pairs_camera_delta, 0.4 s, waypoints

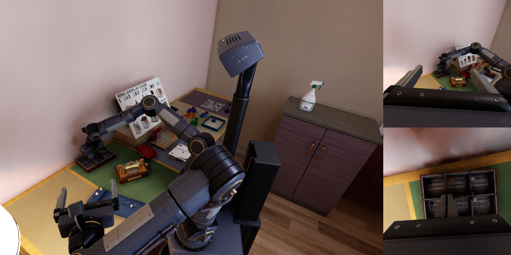R -575 164 1261, -37 64 67, 59 -39 71, 2. L -275 165 592, -34 -48 81, 94 -10 34, 110. Base. Camera 1779, 10 -83 -54

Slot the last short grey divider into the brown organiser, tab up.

R: position x=-1 y=+10 z=+7 rotation rx=-0.6 ry=+0.3 rz=-0.5 grip=-2 | L: position x=+0 y=+0 z=+0 rotation rx=+0.0 ry=+0.0 rz=+0.1 | base forward=+0 left=+0 turn_left=+0.0
